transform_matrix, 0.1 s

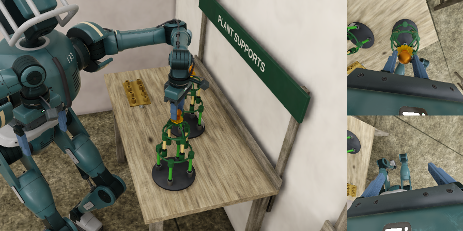R 300 -198 1061, 0 0 -100, 0 -100 0, 110. L 437 224 953, 0 1 -100, 14 -99 -1, 38. Base. Camera 979 -611 1740, -43 65 -63, 81 58 4
right matrix: 1.000 0.000 0.005 0.300 0.000 -1.000 0.001 -0.198 0.005 -0.001 -1.000 1.061; gripper: 0.110
left matrix: 0.990 0.143 -0.005 0.437 0.143 -0.990 0.007 0.224 -0.004 -0.008 -1.000 0.953; gripper: 0.038
base: 0.000 0.000 0.000

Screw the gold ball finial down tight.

left matrix: 0.799 0.601 -0.006 0.438 0.601 -0.799 0.003 0.224 -0.003 -0.006 -1.000 0.953
